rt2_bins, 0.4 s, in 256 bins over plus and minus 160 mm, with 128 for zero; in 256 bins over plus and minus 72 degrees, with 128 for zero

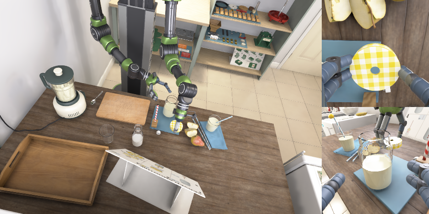R 385 284 108, 65 72 -26, 74 -67 0, 94, tips 0 -56 146, 12 56 147, -12 55 147. L 575 398 81, 0 0 -100, 99 -10 0, 64, tips 0 41 145, 12 -40 146, -12 -40 146. Base. Camera 1220 289 1010, -63 0 -78, -15 98 12

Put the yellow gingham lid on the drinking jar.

0 145 148 121 128 128 128 64 128 128 128 128 128 128 128 128 128 111 121 186 128 128 136 155 128 128 128 128 128 128 128 128 128 128 128 128
